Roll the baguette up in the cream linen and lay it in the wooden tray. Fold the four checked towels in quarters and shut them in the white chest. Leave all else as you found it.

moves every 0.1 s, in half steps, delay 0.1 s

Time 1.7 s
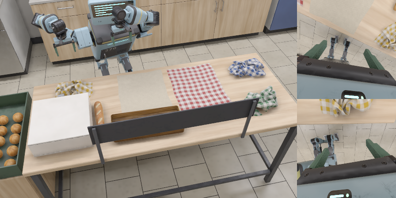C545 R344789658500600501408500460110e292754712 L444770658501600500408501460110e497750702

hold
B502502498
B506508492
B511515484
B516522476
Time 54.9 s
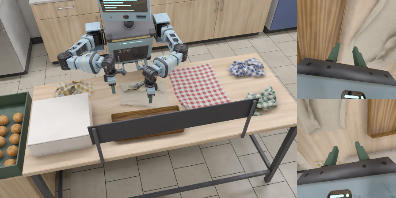C545 R432806580500600500519500402050e360765607 L489818569495600498484501599039e541771628

L557486557500498508500e590498543
L559488561500498506503
L563486563500500506500
L563490565502500506503
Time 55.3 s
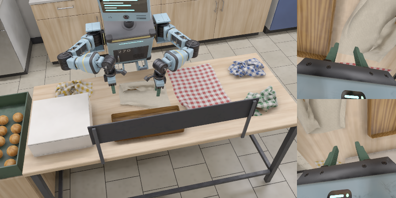C545 R432806580500600500519500402050e360765607 L500815580490599497483501598045e560770636

L565490566502500508500
L563490563500500508503
L561492561500498506500e564502570
L557492559500498506503e556496571
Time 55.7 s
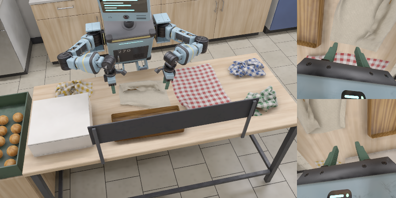C545 R432806580500600500519500402050e360765607 L514813593485599496483501598051e577772650

L553492555500500506500
L547494549500500506503
L540500542502500506500
L532494532500500508503
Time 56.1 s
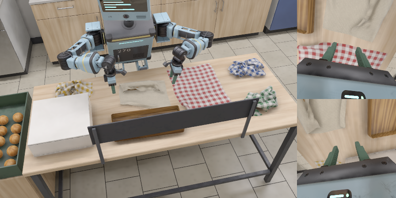C545 R432806580500600500519500402050e360764607 L526811605480598496482501598057e588772665

L521496523500498508500
L513498515500498506500
L506500506
hold
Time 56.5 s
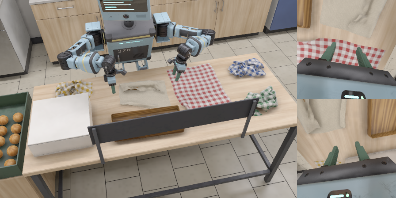C545 R432806580500600500519500402050e360764607 L531810611475597495481500598060e592773674

hold
hold
R506510506500504500490
R513522513500508500480
R521540523500508500500
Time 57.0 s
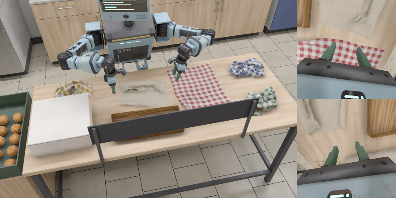C545 R433806581500600500517500402043e360765607 L531810611475597495481500598060e592773674

R528554532500508500490
R536566536500510500500
R538572538502510500490
R536572536502508500500
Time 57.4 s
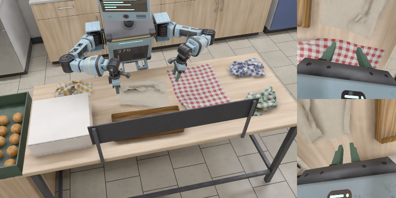C545 R439818587500600500511500401020e363770605 L531810611475597495481500598060e592773674

R532570532500508500490e525528491
R523558525500508500500
R515548517500508500500
R510538509500506498500
